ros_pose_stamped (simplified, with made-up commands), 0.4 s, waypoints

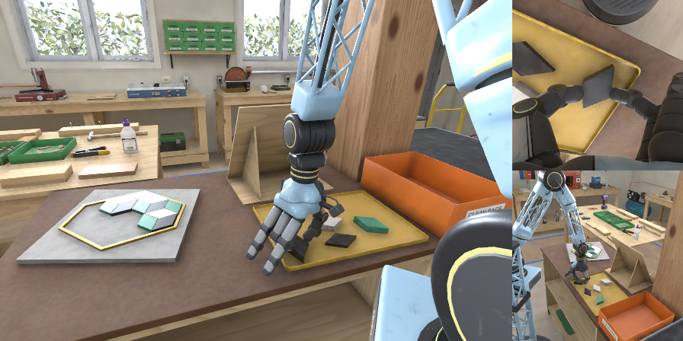R 349 -320 905, 1 0 -100, 44 90 0, 38, tips 0 -33 158, 30 119 162, 0 28 160, -30 118 163. Base. Camera 197 210 1329, 41 -82 -39, -89 -45 1
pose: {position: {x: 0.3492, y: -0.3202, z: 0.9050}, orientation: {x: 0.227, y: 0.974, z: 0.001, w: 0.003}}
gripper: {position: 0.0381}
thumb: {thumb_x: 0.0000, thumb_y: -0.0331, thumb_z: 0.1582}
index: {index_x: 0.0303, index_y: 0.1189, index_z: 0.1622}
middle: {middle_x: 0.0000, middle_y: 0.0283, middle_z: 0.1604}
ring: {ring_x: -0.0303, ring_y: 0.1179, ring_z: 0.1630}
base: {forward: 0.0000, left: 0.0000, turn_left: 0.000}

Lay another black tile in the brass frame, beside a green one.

pose: {position: {x: 0.3572, y: -0.3184, z: 0.9130}, orientation: {x: 0.230, y: 0.973, z: 0.000, w: 0.004}}
gripper: {position: 0.0231}
thumb: {thumb_x: 0.0000, thumb_y: -0.0309, thumb_z: 0.1580}
index: {index_x: 0.0303, index_y: 0.1117, index_z: 0.1675}
middle: {middle_x: 0.0000, middle_y: 0.0245, middle_z: 0.1588}
ring: {ring_x: -0.0303, ring_y: 0.1106, ring_z: 0.1675}
base: {forward: 0.0004, left: 0.0000, turn_left: 0.000}
